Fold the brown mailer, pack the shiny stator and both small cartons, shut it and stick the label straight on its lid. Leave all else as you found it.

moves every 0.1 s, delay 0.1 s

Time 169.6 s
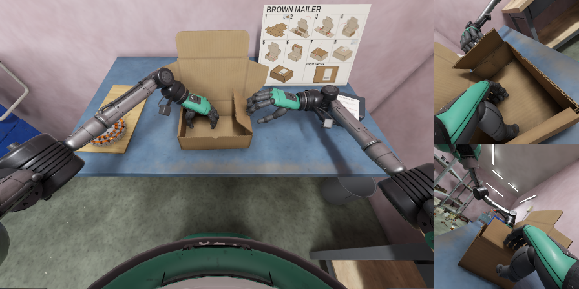C556 R531605351428569500431428500046t514516624i521577625m504577625r487578621l472580609e592577274 L486624356501600501400501496062t515492624i521414625m504416624r487414622l472412609e419572287 E500552

R478496502500499479500i500501500e511484507
R485502502500499475500i500499500
R490507502500500477500i500499500
R496506503500500486500m501501500
R499503503500500495500
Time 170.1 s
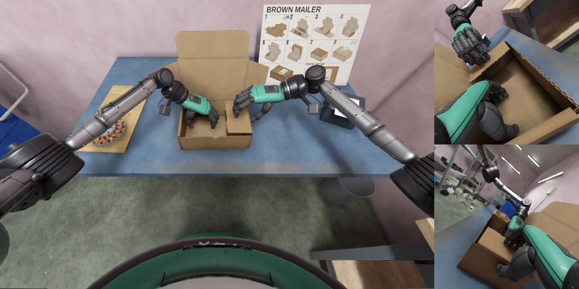C556 R523606351457591500409457500047t514516624i521578625m504578625r487579621l472580609e596571277 L486624356501600501400501496062t515492624i521414625m504416624r487414622l472412609e419572287 E500552

hold
hold
R499509502500500499500
R498517502500500497500m500499500
R498520502
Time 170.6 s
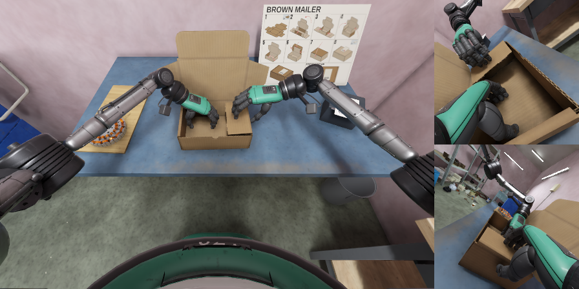C556 R523608351460592501408460499047t514516624i521578625m505579625r487579621l472580609e596571278 L486624356501600501400501496062t515492624i521414625m504416624r487414622l472412609e419572287 E500552

R499518502499500498500
R499516502499500496500m499499500
R499515503500499493500t501503500m499500500r500497500l500497500
R499514503500498491500t501508499i500496500m500498500r500494500l500495500
R500513503500497489500r500495500
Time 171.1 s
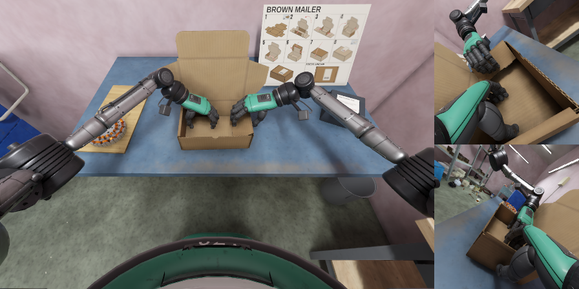C556 R523616351468595500405468499046t515517625i521578625m504578625r487577621l472579609e593572279 L486624356501600501400501496062t515492624i521414625m504416624r487414622l472412609e419572287 E500552

R502511503500497489500i500495500m500497500r500499500l500496500
R503508503500498490500t500506499i500495499m500497499r500499500l500497500
R503506503500498491500t500507499l500497500
R503505503500498491500t500507499i500495499m500497500
R504504503501498490500t500507499i500494499m500497500r500499500l500498500
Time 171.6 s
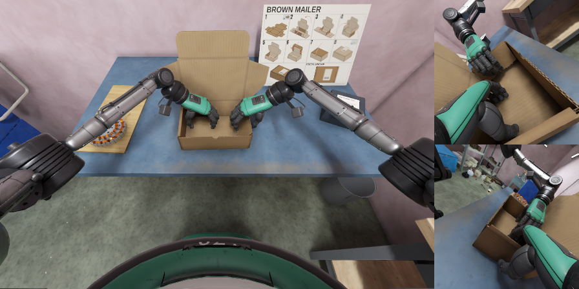C556 R524620351484599499401484494033t515526623i521574625m504575624r487574621l472573609e591570282 L486624356501600501400501496062t515492624i521414625m504416624r487414622l472412609e419572287 E500552

R504504502501497491500t500506499i500493499m500496500r500498500l500498500
R504504502500497492500t500506499i500492500m500496500l500498500
R504503502500498494500t501506498i500491499m500495499r500498500l500498500
R503503502t501507498i500490499m500495499r500498500l500497500
Rt501507498i499489498m500494499
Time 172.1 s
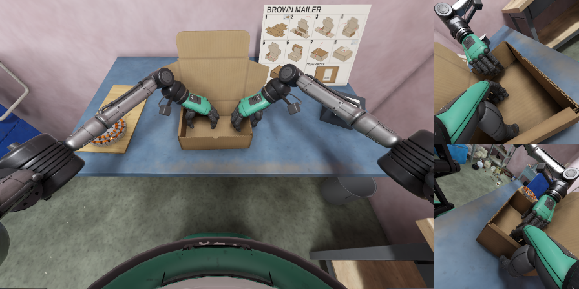C556 R526621351499600501401499490022t516535622i521572625m504572625r487571621l472570609e590567285 L486624356501600501400501496062t515492624i521414625m504415624r487414622l472412609e419572287 E500552

Rt500507498i499488498r500498500
Rt500508498m500494499r500498500l500498500
Rt501509497i500488497r500498500
Rt501511497i500487497m500494499r500497500l500498500
Rt501512496i500486497m501493498
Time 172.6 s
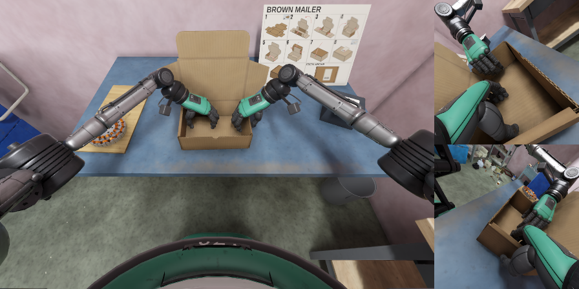C556 R526621351500600501401500490018t516537621i521569625m504569625r487569621l472567609e590567285 L486624356501600501400501496062t515492624i521414625m504416624r487414622l472412609e419572287 E500552

Rt501513496r500497499
Rt501514495i500485496m501493498r500497499l500498500
Rt501515495i499485496m500493498
Rt502516494i499484496m500492498l500498500
Rt502517493i499483495
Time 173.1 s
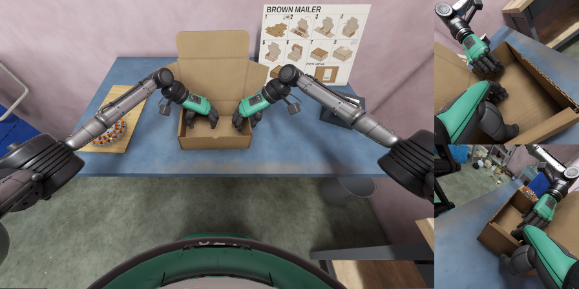C556 R527621351500600501400500490013t516539622i521567625m504567625r487566621l472565609e590567285 L486624356501600501400501496062t515492624i521414625m504416624r487414622l472412609e419572287 E500552

Rt502518493m500492498r500498500l500498500
Ri500483495m500492497
Rt502517493
Rt503521490i499481493m500490496r501497499
Rt503522490
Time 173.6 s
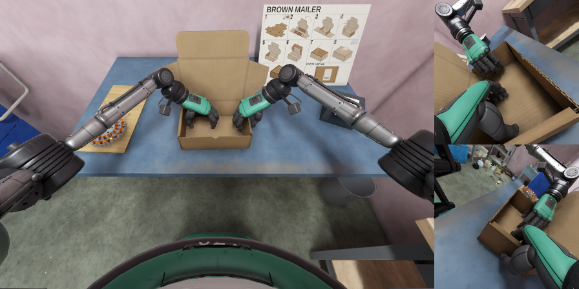C556 R527621351500600500400500490011t516539622i521566626m504565625r487565621l472562609e590567285 L486624356501600501400501496062t515492624i521414625m504416624r487414622l472412609e419572287 E500552

Rt503524489i499479493l501499500
Rt503524488m501490496r500498500
Rt503525487i500479492
Rt504527487i499478492m501489496r500498500l500498500
hold
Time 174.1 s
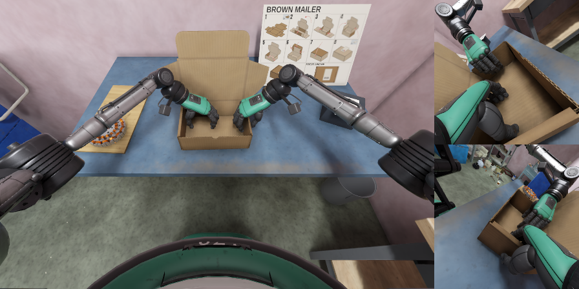C556 R527621351500600500400500490008t516541621i521564626m504564625r488563621l473561609e590567285 L485624356501600501400501496062t515492624i521414625m504416624r487414622l472412609e419572287 E500552

Ri498478491r500497499
hold
Rt504526486l500498499
hold
hold
Rt503523489i500481492m500491496r500499500l501499500
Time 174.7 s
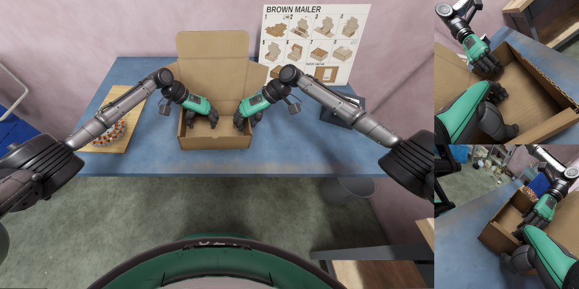C556 R527621351500600500401500490007t515541621i520563625m504563625r488562621l472560609e590567285 L485624356501600501400501496062t515492624i521414625m504416624r487414622l472412609e419572287 E500552

Rt503520491i500482493m500492497l501500500
Rt504525488i500480492m500491496r500498500
Rt504526487i500479492l500499500
Rt504527486
Ri500479491r500497499
Rm501491496
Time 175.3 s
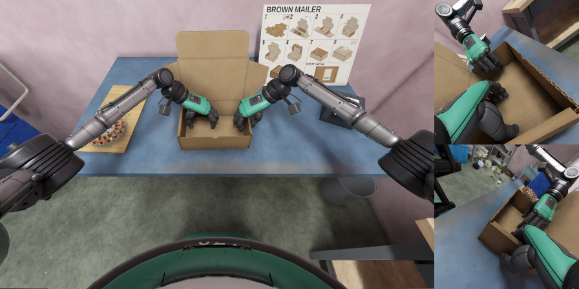C556 R527621351500600500401500490006t515541622i521562625m504562625r488562621l473560609e590567285 L485624356501600501400501496062t515492624i521414625m504416624r487414622l472412609e419572287 E500552

hold
Rr500498500
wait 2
Rt502522489i497482492m500493496
Rt502519491i497484493m500494497l501499500
Rt503525487i498481492m500492496r500497499
Rt503526487i499480492
Rt503528486i499479491m500491496
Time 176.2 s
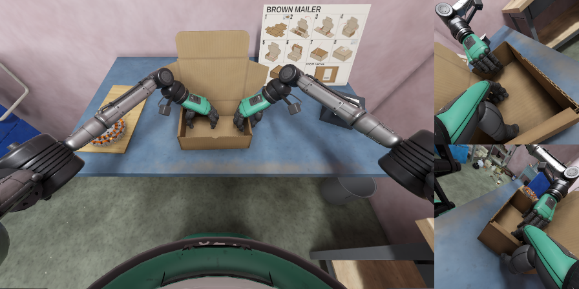C556 R527621351500600501400500490006t516541622i521562625m504561624r487561621l473559609e590567285 L485624356501600501400501496062t515492624i521414625m504416624r487414622l472412609e419572287 E500552

Rl500499500
hold
hold
hold
hold
L497500498t500494501i500504501m500503501r500505500l500505500
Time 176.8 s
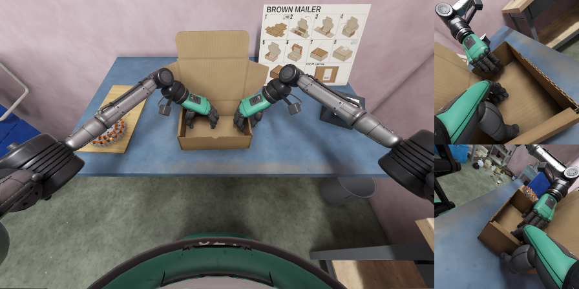C556 R527621351500600501400500490005t516541622i523561625m504561624r487560621l473559609e590567285 L485624356501600501400501496062t515492624i521414625m504416624r487414622l472412609e419572287 E500552

L497480497t501482499i500511500m500507500
L499462499t502469495i500518499m500511499
Rt503525487i497479491r501497499l500498499 L499454499t503464490i500521496m500512498
L500453498t499511501i500495500m500497501
L502457497500498500500t498517504i501495501m500500501r500507500l500506500
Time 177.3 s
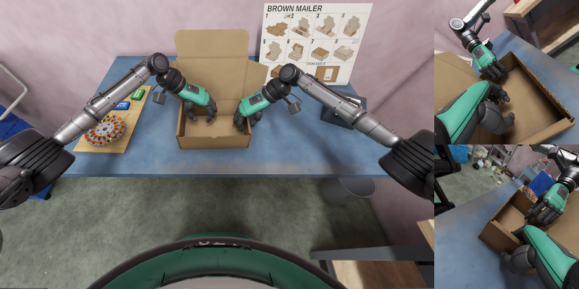C556 R527621351500600500401500490003t516543621i522561625m504561624r487560621l473559609e591567284 L485610354500600500400500496020t517464620i520431624m504426624r487419622l473417609e415569286 E500552

L511472490500488498500
L521488482501477496500
L525496478502472496500e483509483
L527496477503471495500
L527495477503471494500
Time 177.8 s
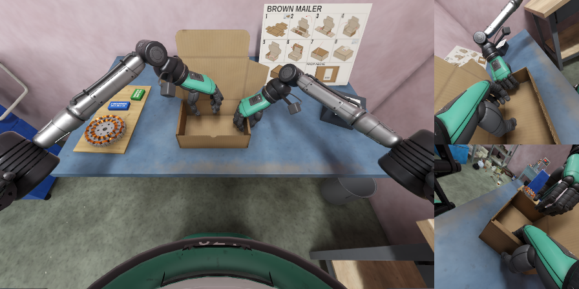C556 R527621351500600500401500490003t516543621i520562625m504561624r488560621l473558609e591567284 L492597347504600503405505468039t515480624i521426625m504426625r487425622l473423609e409568283 E500552

L528495477503471495500
L528496478502471496500
L529498480502471496500
L531502485501471498500
L533506488500471500500
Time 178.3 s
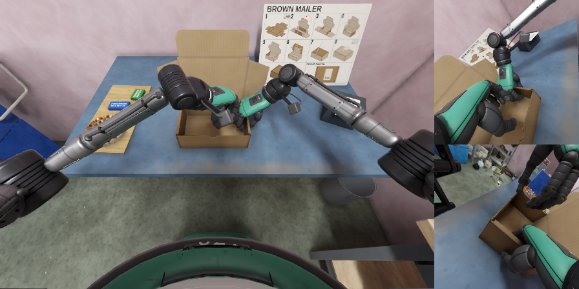C556 R527621351500600500401500490003t516543621i520562625m504561624r488560621l473558609e590567284 L507595335509599511436514424039t515480624i521426625m504426625r487426622l473423609e413576279 E500552

L533508489500470501500
L531507490500472501500
Rt503524488i500478491l500500501 L519505494500482501500
L507502498
hold
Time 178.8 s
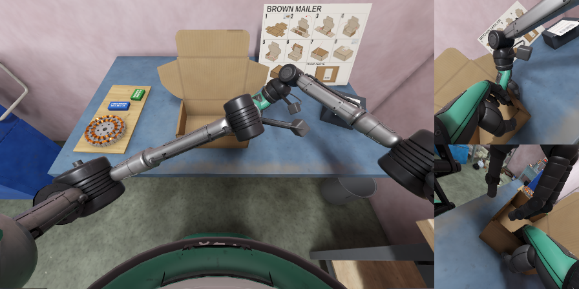C556 R526621351499600500401499490003t516543621i521562625m504561624r488560621l473558609e590567284 L522598330504599514479514403039t515480624i521426625m504426625r487426622l473423609e437584281 E500552

hold
hold
hold
L497509500500502500500
L495516501500503500500
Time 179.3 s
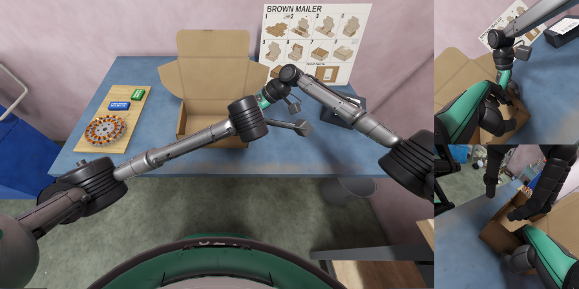C556 R527621351499600500400500490003t516543621i523562625m504561624r488560621l473558610e590567284 L523598330503599514479514403039t515480624i521426625m504426625r487426622l473423609e438584281 E500552

L496515501
L498510500500501500500
Ri497477490m501492497 L500508499
L500507500
L500506500
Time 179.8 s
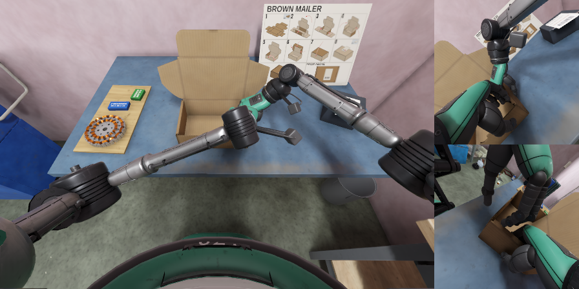C556 R527621351500600500400500490003t516543621i521561625m504561624r488560621l473558610e590567284 L521604331504599514476515404039t515480624i521427625m504426625r487426622l473423609e434586279 E500552

Li500499501
hold
hold
L499509500
L499513500
L498515500i500498501
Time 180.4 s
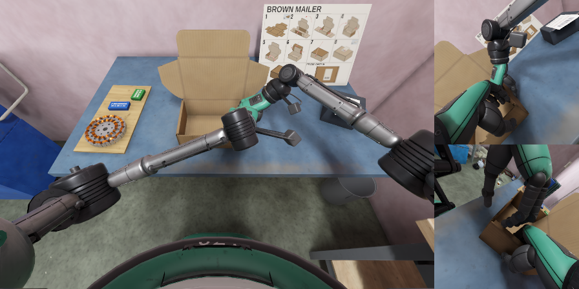C556 R527621351500600500401500490003t515543621i516561625m504560624r488559621l473558610e591567284 L521605331505599516476516404039t515480624i521427625m504426625r487426622l473423609e434586279 E500552

L497517500
hold
L497517501
Ri504477490r499499500
hold
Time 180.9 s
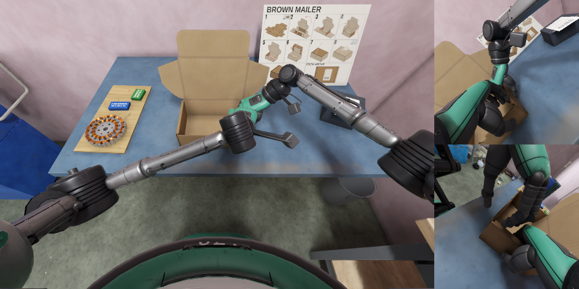C556 R527621351500600500401500490003t515542622i516561625m504560624r488559621l473558610e590567285 L521605331506598518476519405039t515480624i521426625m504426625r487426622l473423609e433586278 E500552

Li501498501
L498517501
Rt503521490i504478490m500493497
Rt502513495i504482493m500495498 L497517501i500497502
Rt501506498i505488496m500498499r500500501
Rt501503499i505491497r500501501 L497518501
Rt500501500i502494498m500499500r501498500l500501500
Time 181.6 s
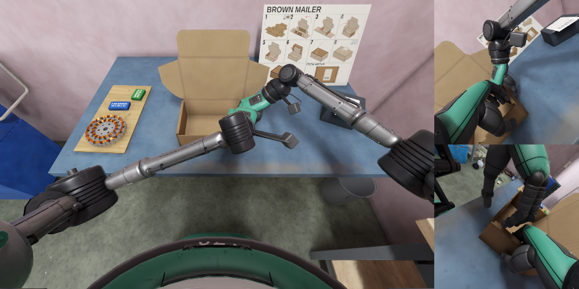C556 R527621351500600501400500490005t515541622i520561625m504560624r487560622l473558610e591567285 L521605331506598518476519405039t515480624i521426625m504426625r487426622l473423609e433586278 E500552

Rt500501500i500496499m500501500
Rt501500500i500497499
Rr500498499
Rt500501500m500499500l500499499
Rt500501500r500499500
